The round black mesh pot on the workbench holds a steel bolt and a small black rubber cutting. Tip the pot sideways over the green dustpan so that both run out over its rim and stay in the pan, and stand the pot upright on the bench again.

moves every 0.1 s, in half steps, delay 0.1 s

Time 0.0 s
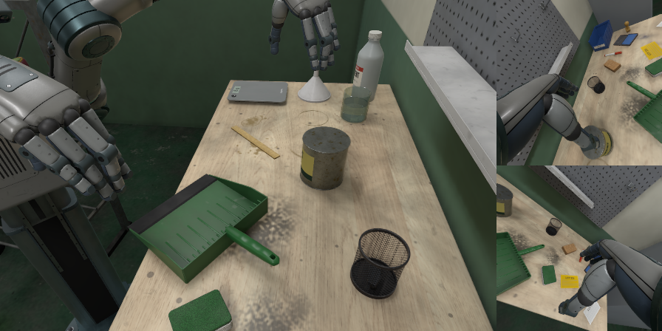C539 R450553317499600500596501472093t515490622i521603619m504605623r487605619l472601598e341515327 L520550391500600500440500580093t515510622i521397619m504395623r487394619l472398598e437528376

hold
L503510486500504496500
L508524466501510488500
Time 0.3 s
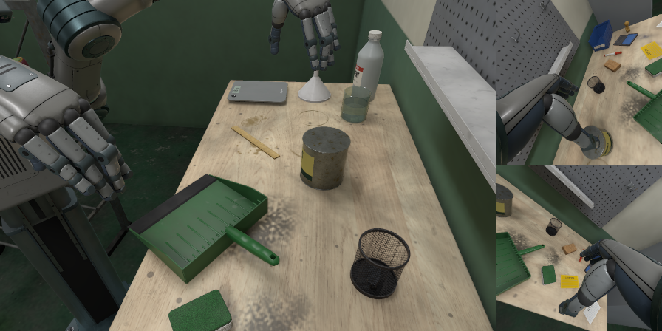C539 R450553317499600500596501472093t515490622i521603619m504605623r487605619l472601598e341515327 L520550391500600500440500580093t515510622i521397619m504395623r487394619l472398598e437528376

L513536445501516482500
L518546433503520476500
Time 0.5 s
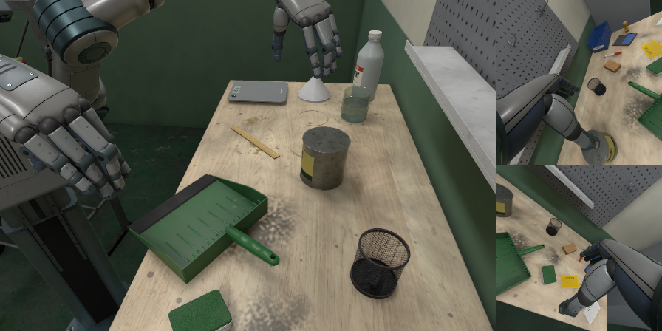C539 R450553318499600500596501472093t515490622i521603619m504605623r487605619l472601598e341515327 L521553387506600500444503583093t515510622i521397619m504395623r487394619l472398598e436529373

L518552429503524474500
L518552431502524472500
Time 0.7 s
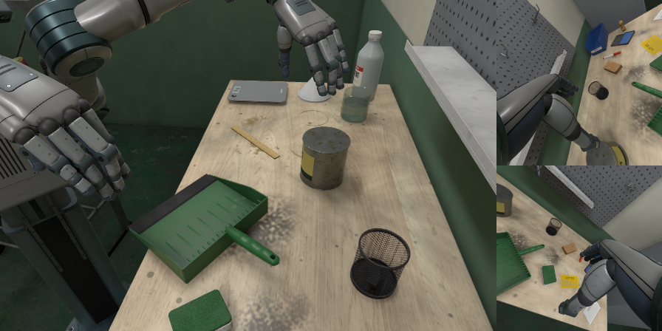C539 R450553317499600500596501472093t515490622i521603619m504605623r487605619l472601598e341515327 L524558379515599500452507587093t515510622i521397619m504395623r487394619l472398598e434532369

L518550435502524472500
L518550439502524472500
